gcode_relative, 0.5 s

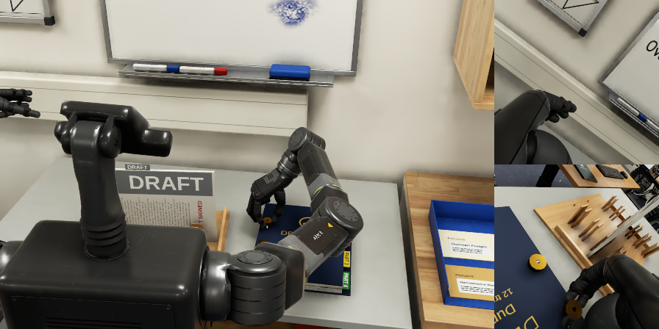R 551 -216 936, -1 0 -100, -36 93 0, 16, tips 15 30 124, 24 60 126, 6 62 124, -10 43 56, -22 42 50. L 528 341 1251, 50 -81 -30, -85 -52 -1, 96, tips 15 12 123, 21 -106 124, 4 -106 125, -13 -107 122, -28 -104 102. Base. Camera -687 -277 1823, 86 8 -50, 9 -100 -1

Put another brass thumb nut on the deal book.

T1 G91 G1 X0.0 Y0.1 Z-6.0 A0.0 B0.0 C0.0 S1.2
